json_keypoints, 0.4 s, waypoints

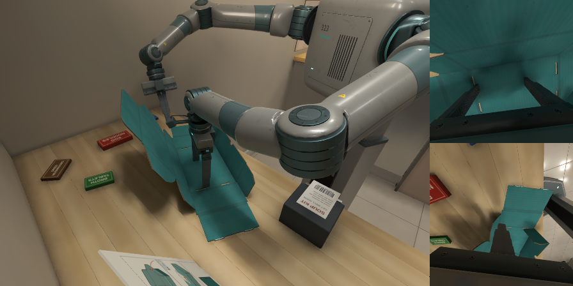R 641 -225 969, -10 42 -90, -99 2 12, 0. L 578 18 895, 0 0 -100, -3 -100 0, 127. Base. Camera 727 563 1405, -28 -77 -57, -94 33 2
{"right": {"points": [652.7, -275.4, 1077.1, 650.5, -225.0, 967.8, 630.7, -224.6, 970.2]}, "left": {"points": [577.2, 17.5, 1014.9, 575.4, -56.0, 894.8, 580.0, 91.0, 894.9]}, "base": [0.0, 0.0, 0.000]}

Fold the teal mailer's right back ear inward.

{"right": {"points": [705.5, -270.9, 1020.2, 692.4, -209.3, 917.6, 672.5, -209.0, 922.3]}, "left": {"points": [575.8, 18.0, 1006.2, 573.0, -55.0, 885.8, 578.3, 92.3, 886.6]}, "base": [0.1, 0.1, 0.001]}
